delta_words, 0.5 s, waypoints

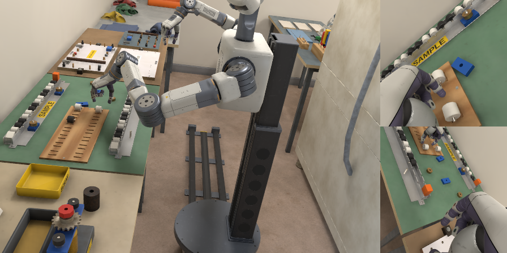R -36 588 1952, 0 100 0, -77 0 -63, 25, tips 15 19 124, 15 75 125, 6 43 74, -10 40 66, -21 39 59. L -299 756 1534, 0 100 0, 100 0 0, 33, tips 15 -13 125, 15 -79 126, 6 -43 74, -10 -40 66, -21 -39 59. Base. Camera 813, 6 48 88, 99 -12 0

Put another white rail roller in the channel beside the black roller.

R right 1t500501501m500500500r500500500l500500500 L left 11 down 10 near 12 tipaway 0 close 1t500500500i500500500m500500500r500500500l500500499 B500500500
